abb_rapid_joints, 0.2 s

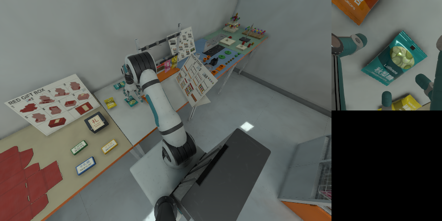R joints 12 48 80 7 52 -97, 685 -106 67, 2 9 -100, 16 98 9, 98, tips 0 -57 147, 110 -35 132, 33 46 147, -33 46 147, -113 -37 129. Torso joints 643. Base. Camera -4 137 799, 42 -39 -82, -68 -73 0
MoveAbsJ [11.8,48.3,79.7,6.8,52.2,-96.7], vmax, fine, tool0;
g_MoveTo 97.8;
Set_thumb [0.0,-56.9,146.8];
Set_index [109.7,-35.3,132.2];
Set_middle [33.4,46.1,146.8];
Set_ring [-33.5,46.0,146.7];
Set_little [-112.7,-36.7,129.1];
Set_torso [643.4];
Set_base [0.0,0.0,0.0];

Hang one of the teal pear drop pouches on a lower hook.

MoveAbsJ [7.9,48.9,78.9,1.0,51.9,-99.2], vmax, fine, tool0;
g_MoveTo 97.9;
Set_thumb [0.0,-56.7,146.8];
Set_index [113.2,-36.5,128.5];
Set_middle [33.8,45.7,146.8];
Set_ring [-33.6,46.2,146.7];
Set_little [-112.8,-36.7,129.0];
Set_base [0.0,-0.2,0.0];
